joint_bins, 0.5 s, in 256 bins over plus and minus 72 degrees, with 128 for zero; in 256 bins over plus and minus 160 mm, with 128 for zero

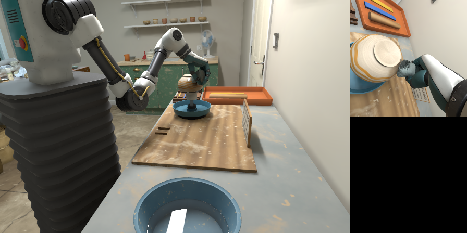R joints 16 15 116 -15 -103 13, 433 -381 192, -13 -26 -96, 89 -45 0, 0, tips 15 47 121, 22 59 125, 4 55 124, -13 51 122, -28 54 109. Torso joints 449. Base. Camera -406 -890 412, 73 58 -36, 60 -80 -5

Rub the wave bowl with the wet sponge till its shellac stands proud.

131 140 120 154 141 117 0 128 128 128 128 128 128 128 128 128 128 128 128 128 128 128 128 128 128 128
